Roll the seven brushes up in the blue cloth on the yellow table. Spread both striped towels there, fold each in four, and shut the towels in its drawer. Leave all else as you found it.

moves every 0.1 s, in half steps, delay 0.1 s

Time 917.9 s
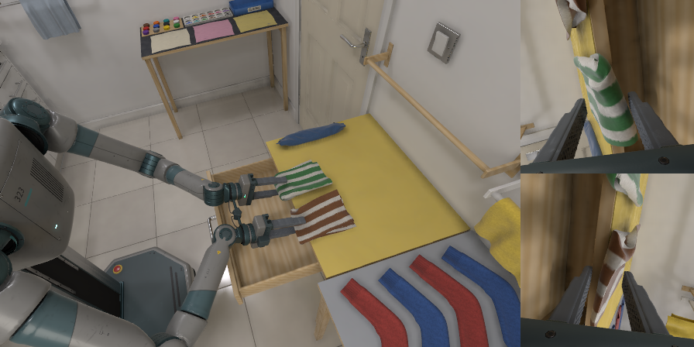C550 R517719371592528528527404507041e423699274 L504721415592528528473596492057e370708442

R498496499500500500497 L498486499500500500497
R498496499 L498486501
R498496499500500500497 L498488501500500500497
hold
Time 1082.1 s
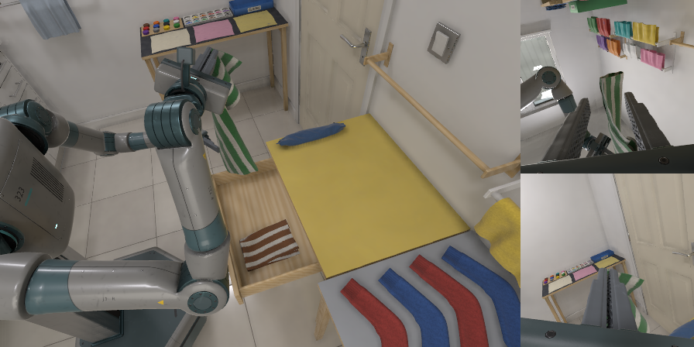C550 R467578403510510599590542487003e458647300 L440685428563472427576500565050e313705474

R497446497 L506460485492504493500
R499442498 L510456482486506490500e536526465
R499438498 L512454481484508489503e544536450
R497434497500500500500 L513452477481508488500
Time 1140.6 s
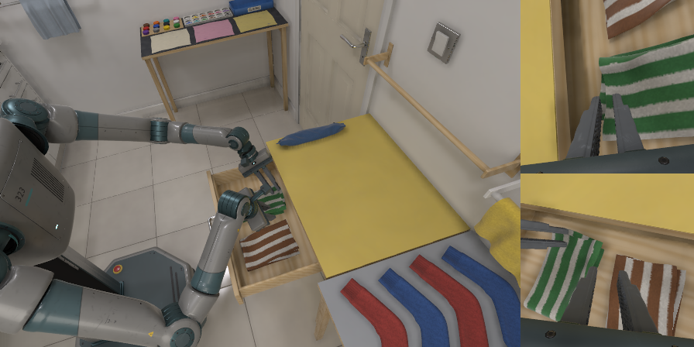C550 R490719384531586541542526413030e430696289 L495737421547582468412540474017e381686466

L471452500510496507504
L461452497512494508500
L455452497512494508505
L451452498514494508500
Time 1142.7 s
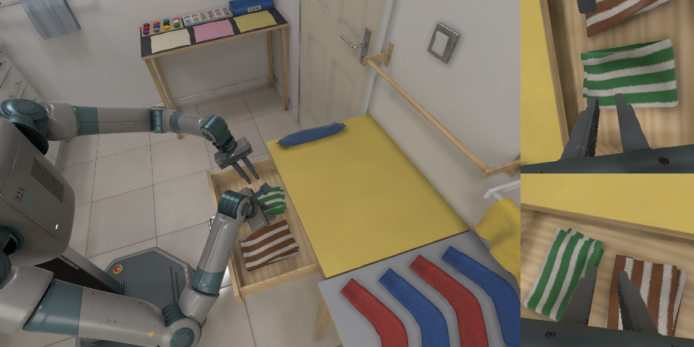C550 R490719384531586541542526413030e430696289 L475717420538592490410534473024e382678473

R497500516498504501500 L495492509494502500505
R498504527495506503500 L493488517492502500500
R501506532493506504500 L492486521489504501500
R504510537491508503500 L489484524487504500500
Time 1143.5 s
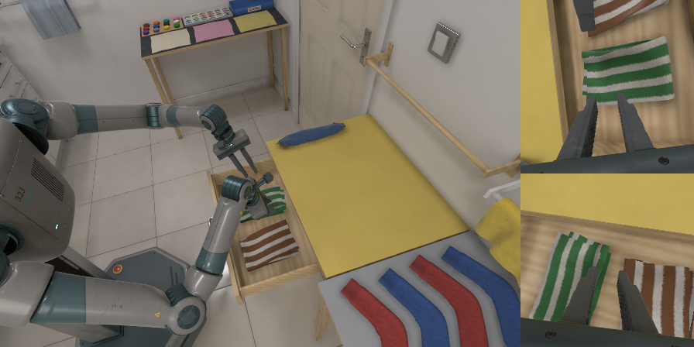C550 R491722393531589533535522409030e432694300 L473713426537590479409531472029e377677479

R511520549488512505500 L482478532482506499500
R512522551488514507500 L480478534480506498500
R514522552488514507500 L480478534479506500500
R514524552488514507500 L477476535479506500500
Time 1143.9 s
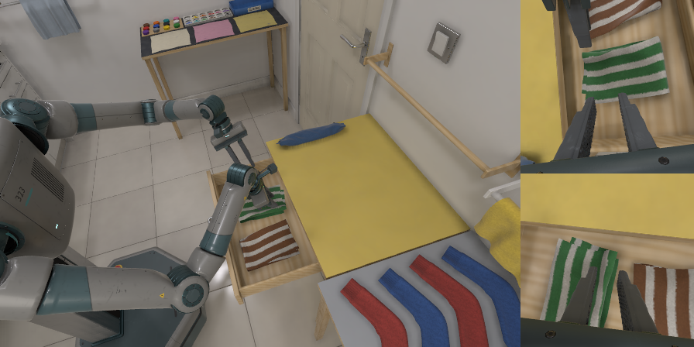C550 R493725401529592525528517405030e433690312 L470710431537587469409529472033e371676484

R516524553488514505500 L478476533479506500505
R514526550488514505500 L476478532479506500500
R517526549488514505500 L476478532480506498500
R515526546488512507500 L476478531480506498500
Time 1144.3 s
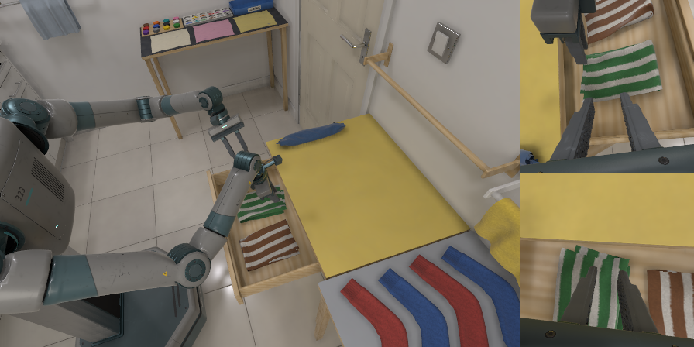C550 R495730410528595517520511403030e433685325 L467707436536583458408526472038e365675489

R514526544488512505500 L479478529482506499500
R513524541490512505500 L480480525481504501500
R510524536490512505500 L482482526484504499504
R511522533493510504500 L482482524485504500500
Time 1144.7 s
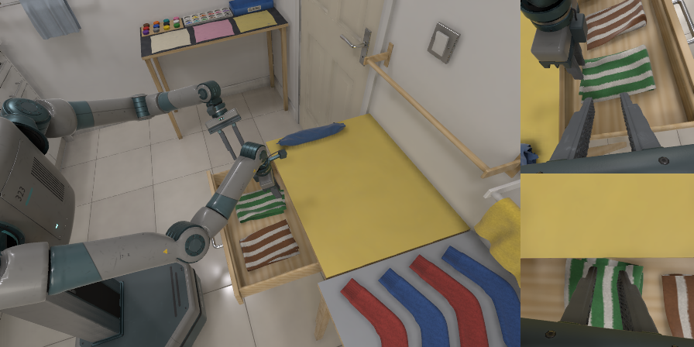C550 R498734417525596509513506401030e433677339 L463704441535578448407523472038e360675492

R509520528493508504500 L486484521487504500497
R504514520e499446552 L490488514
R501504511e509454526 L494492507494502500500
Re518464501
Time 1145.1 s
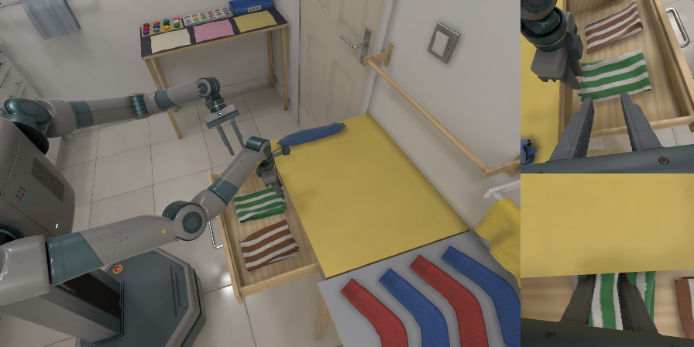C550 R499738422523597504509502400030e432668350 L461702445534574443406521472039e357675493

Re523466492
Re523466492
R497498497500500500500e522466496
Re520464497
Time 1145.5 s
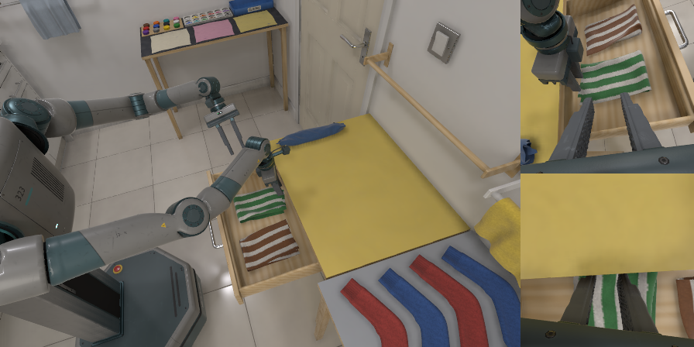C550 R499738422523597504509502400030e435664349 L461702445534574442406521472039e357674493

Re519462499
Re516460501
Re515460505
R499496496e511460505
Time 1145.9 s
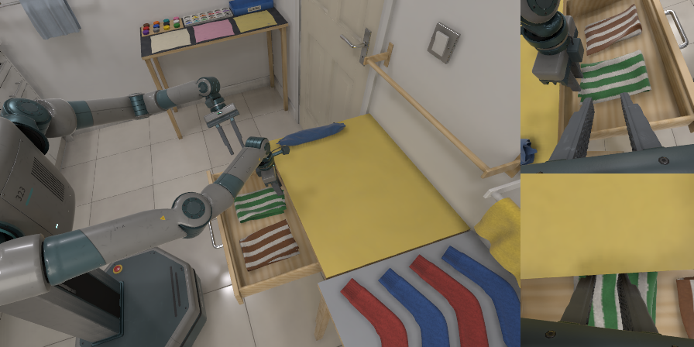C550 R499738422524597503509501400030e440657348 L461702445534574442406521472039e357675493

Re508462509
Re505464510
Re505464512
Re502464513
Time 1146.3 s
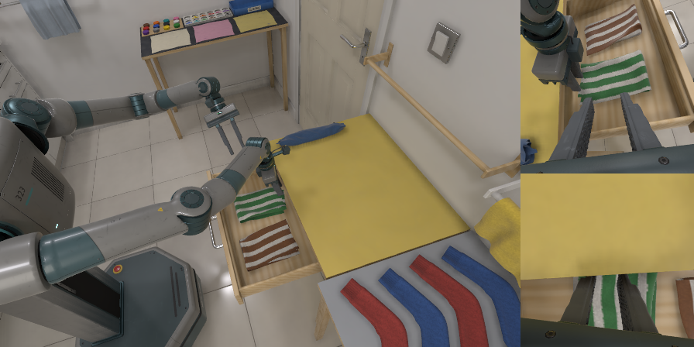C550 R499738422524597503509501400030e441652348 L461702445534574442406521472039e357675493

Re501462517
Re499464518
Re496464520
Re495472525
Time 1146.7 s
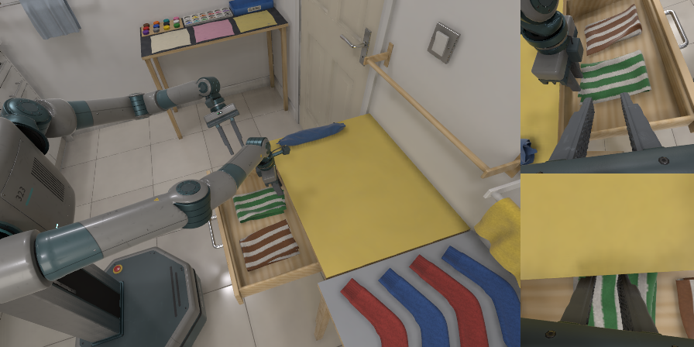C550 R499738422523597503509501400030e443646349 L461702445534574442406521472039e357675493

R501502502498504501500 L495494503498500499500
R502508507 L494494507496500499500
R500516508498504501500 L494494507
R499518502
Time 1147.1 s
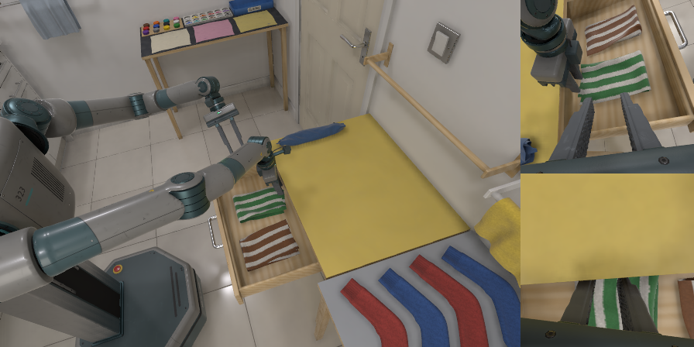C550 R500739423523597502507501400030e441643353 L461702445534573441406521472039e356675494

R502522499
R502524501
R503518503502500499500e434544560
R501520496e435538556
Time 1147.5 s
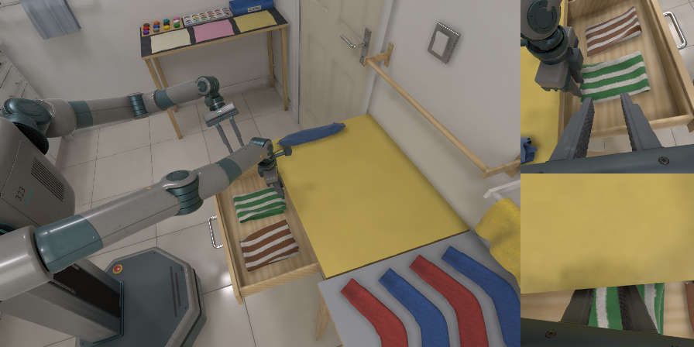C550 R500743424522597502507500400029e435648360 L461702446534573440406521472039e356675494

R498518487e457526539
R497514482498502499500e472516525
Re491508510
hold
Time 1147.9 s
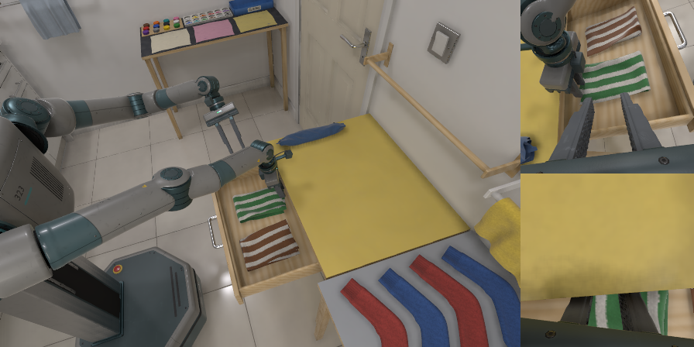C550 R501746424523597503507501400030e426653367 L461702446534573440406521472039e356674494

hold
hold
hold
hold
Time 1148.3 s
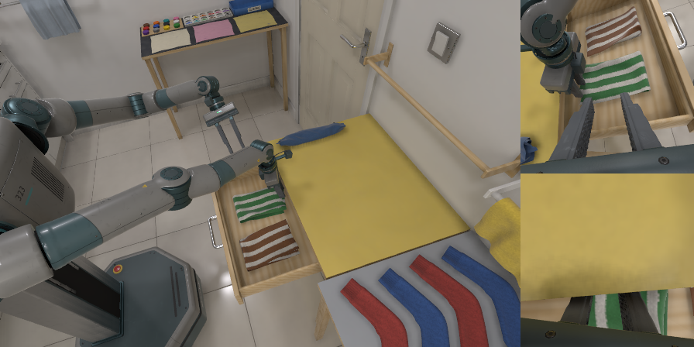C550 R501746424523597502507500400030e426653367 L461702446534573440406521472039e356675494

R494496492
R492496491499500502500
R492496491 L499498496500502500500
hold
R494496492500500500500
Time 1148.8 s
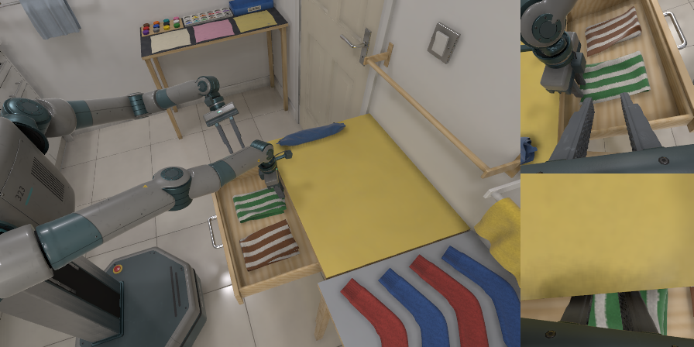C550 R501746424522597502507500400030e426653367 L461702446534572440406521472039e356675494

hold
hold
R493494494
R495494494
R499492498501500496500e528502469
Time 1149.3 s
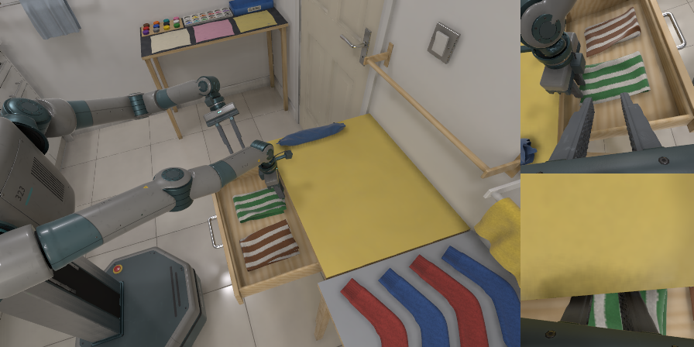C550 R501746424522597502507500400030e427653366 L461702446534572440406521472039e356675494

R497494497502500492500e556502429
R492496493503500488500e573506409
R490496491505500485500e561506414
R488496492e535508444
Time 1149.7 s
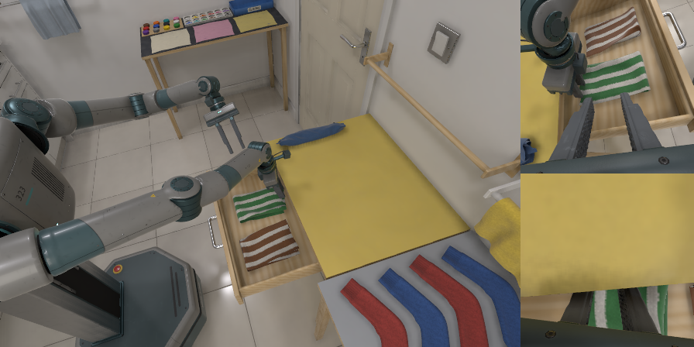C550 R501746423527596502506500400030e434653358 L461702446534572440406521472039e356675494

Re514506475
hold
R497498497501500498500
hold
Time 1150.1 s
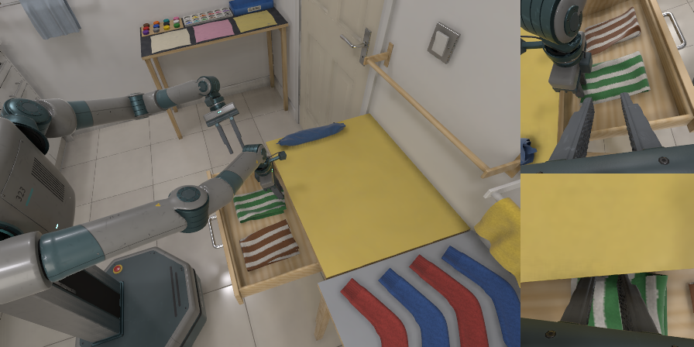C550 R500746423530595503507501400030e439654350 L461702446534572440406521472039e356675494

R497496497
R497496497
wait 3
R497498497
R497500497
R497502497
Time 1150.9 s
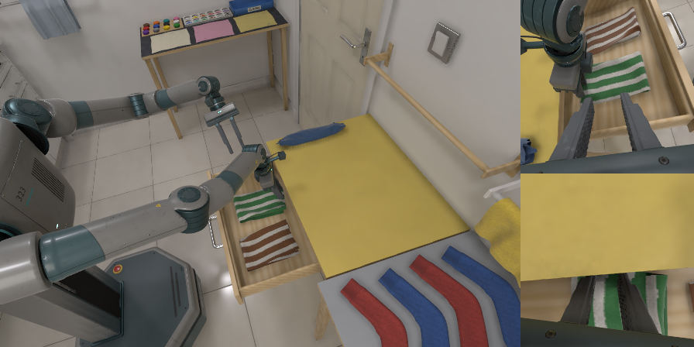C550 R500746423531595503507501400030e440654350 L461702446534572440406521472039e356675494

R499504498
R499504498
R497506497502500501495
R497504497
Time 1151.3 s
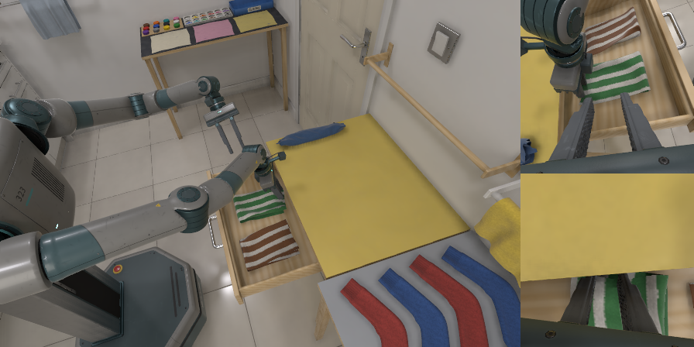C550 R500746423531595503507501400030e439654350 L461702446534572440406521472039e356675494

hold
R497502497
R497502497500500500495
hold
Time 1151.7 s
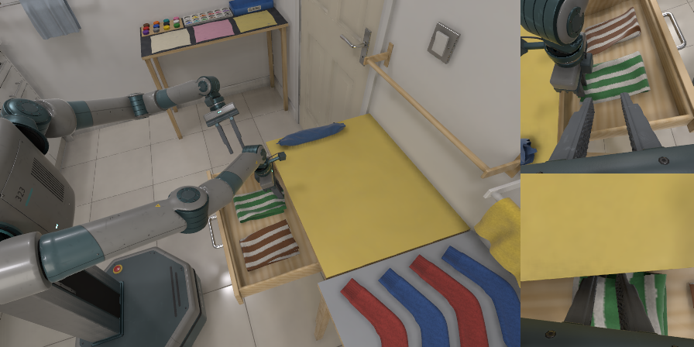C550 R500746423531595503506502400020e439654350 L461702446534572440406521472039e356675494

R496500499500500500494
hold
R496502499502498501495
hold
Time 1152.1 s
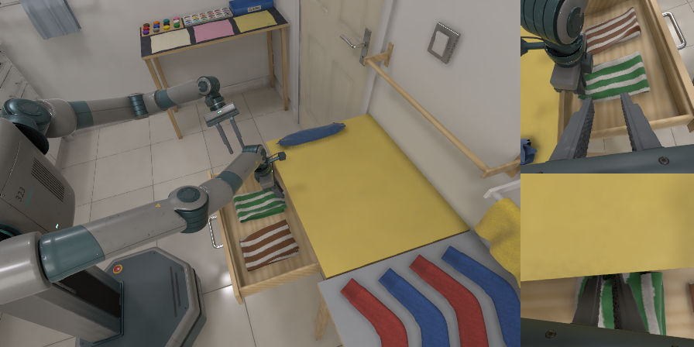C550 R500746423531595503506501400015e439654350 L461702446534572440406521472039e356675494

R496500499502500501497
hold
R499502498
R499502498500500500500
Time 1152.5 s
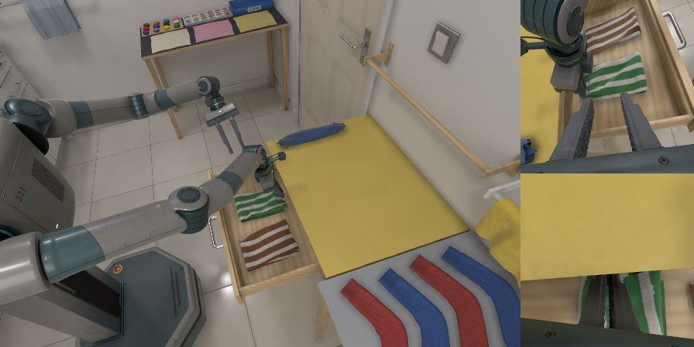C550 R500746423531595504507502400006e439654350 L461702446534572440406521472039e356675494

hold
hold
R497502497
hold
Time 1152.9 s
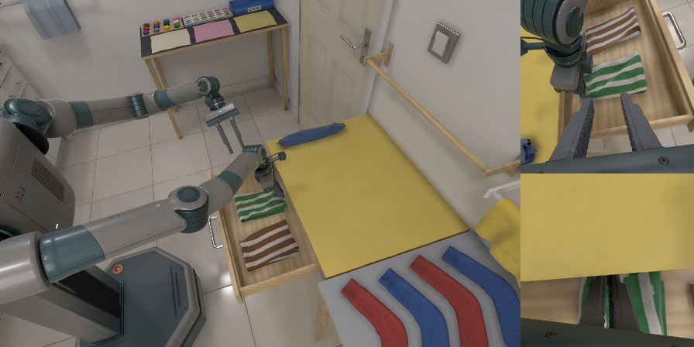C550 R500746423531595503507501400006e439654350 L461702446534572440406521472039e356675494

hold
hold
hold
hold
hold
hold
hold
R497500497
hold
R497502497
hold
hold
hold
hold
hold
hold
hold
hold
hold
hold
hold
hold
R497500497
hold
R497502497
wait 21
R497494497501498498500
R495490496501496496500
R491482495500494494500
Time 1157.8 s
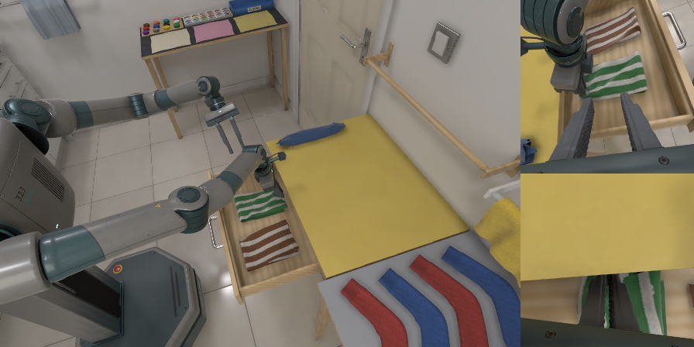C550 R500746423531595504507501400006e439654350 L461702446534572440406521472039e356675494

R489476495500492492495
R487470494500490492500
R485468494500490492500
R486468492500490492500
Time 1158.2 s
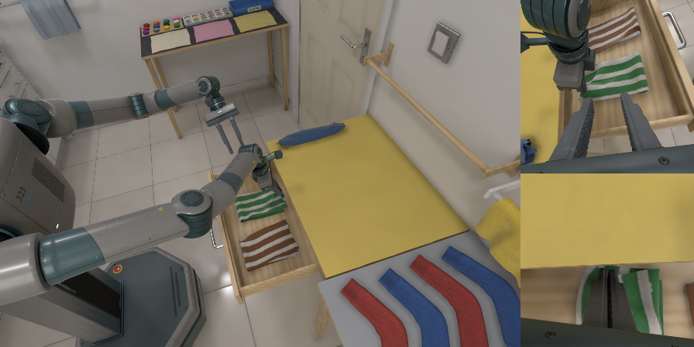C550 R498744423534594505511501401002e443653345 L461702446534572440406521472039e356675494

R485470494500490492500
R486474492500492492500
R487478494500492494500
hold
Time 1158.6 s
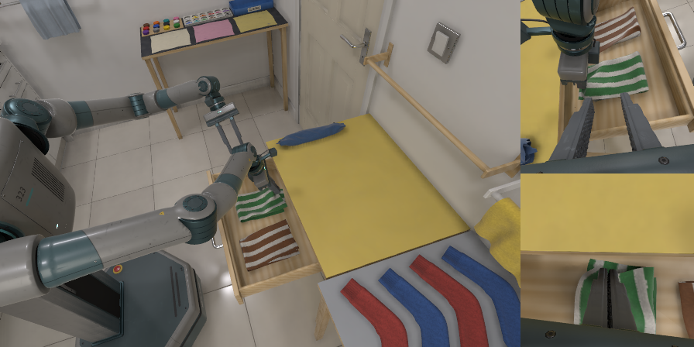C550 R496739422539592507517501401002e447649339 L461702446534572440406521472039e356675494

hold
hold
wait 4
R500498500
hold
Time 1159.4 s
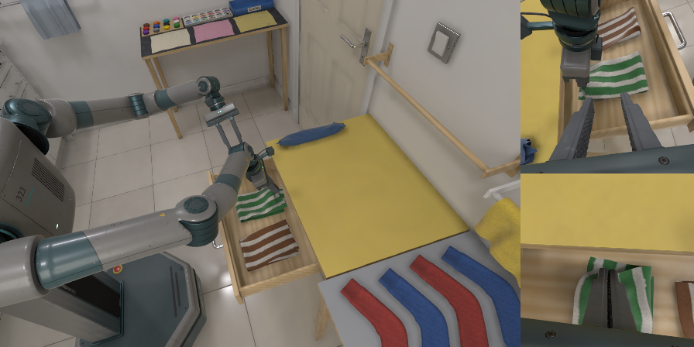C550 R496738422540591508518500402002e448649338 L461702446534572440406521472039e356675494

R500498500
hold
hold
R502504499499502502500
